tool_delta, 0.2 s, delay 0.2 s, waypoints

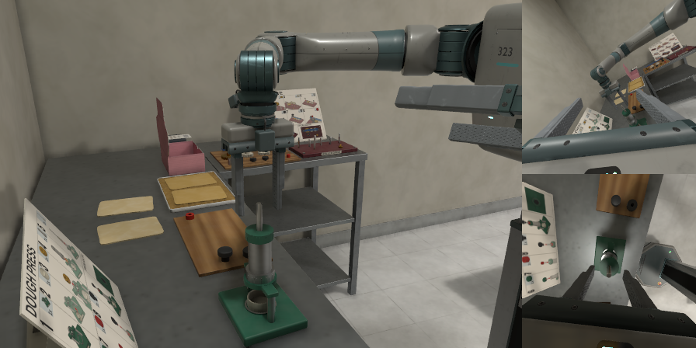R -9 328 763, -1 100 0, 93 0 38, 67. L 220 107 524, -61 7 79, 73 44 53, 128. Base. Camera 583, 0 33 95, 100 1 0

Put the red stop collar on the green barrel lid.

R573497485506507481500 L500500500500500500500 B500500500
